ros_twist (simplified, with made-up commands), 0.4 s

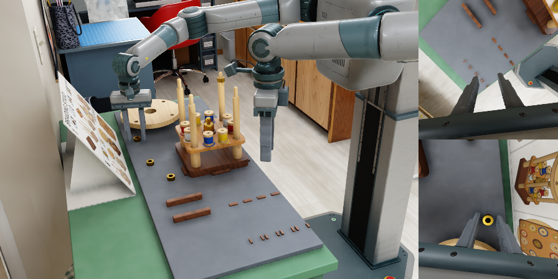R 763 -179 30, 0 0 -100, 96 -28 0, 38. L 525 366 213, 0 0 -100, -51 -86 0, 45. Base. Camera 917 1204 749, -25 -84 -48, -95 31 -5

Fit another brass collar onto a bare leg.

right_twist: {linear: {x: -0.001, y: -0.001, z: 0.001}, angular: {x: 0.00, y: 0.00, z: 0.00}}
right_gripper: {position: 0.022}
left_twist: {linear: {x: 0.000, y: 0.000, z: 0.000}, angular: {x: 0.00, y: 0.00, z: 0.00}}
left_gripper: {position: 0.045}
cmd_vel: {linear: {x: 0.000, y: 0.000}, angular: {z: 0.000}}
